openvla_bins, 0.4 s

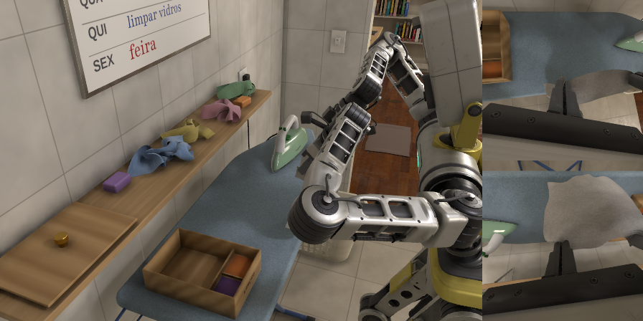R 220 -45 1153, -54 68 49, -15 50 -85, 2. L 166 21 1042, -41 54 73, 65 -39 65, 2. Base. Camera 1653, -2 -87 -50

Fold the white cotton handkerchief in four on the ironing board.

150 132 121 128 131 123 7 149 132 119 125 131 124 11 128 128 128
